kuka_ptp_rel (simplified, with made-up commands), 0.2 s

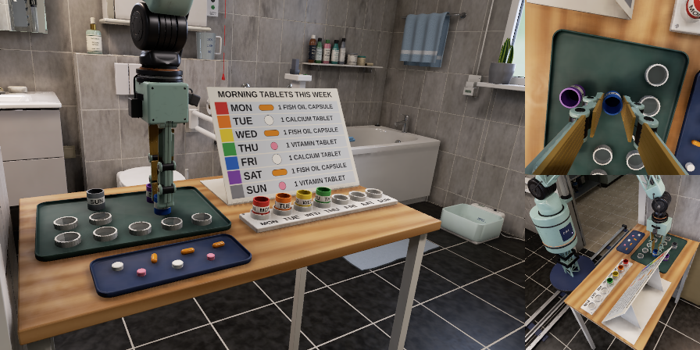R joints -9 50 98 0 32 -81, 838 125 51, 0 0 -100, -100 1 0, 34. Torso joints 151. Camera 52 356 356, 81 -50 -30, -51 -86 6

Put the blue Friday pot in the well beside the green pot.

PTP_REL {A1 0.05, A2 -1.10, A3 0.12, A4 0.01, A5 0.96, A6 -0.06}
GRIP(26.0)
